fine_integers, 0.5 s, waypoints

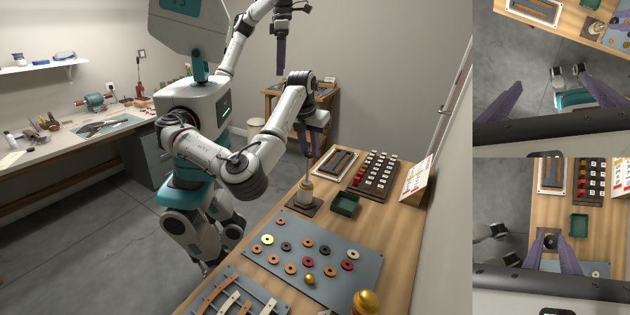R 456 -95 220, 19 32 -93, 86 -51 0, 29. L 337 160 439, 0 0 -100, 0 -100 0, 128. Base. Camera 389 -832 604, -22 85 -49, 97 22 -5
45569,-9497,21984,-25317,-14430,-4898,2867,33674,16018,43920,31397,25,8,12800,0,0,0

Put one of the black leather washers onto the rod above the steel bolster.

45608,-9447,17051,-25321,-14433,-4896,38,33669,16028,43922,31396,25,9,12800,-14,0,1
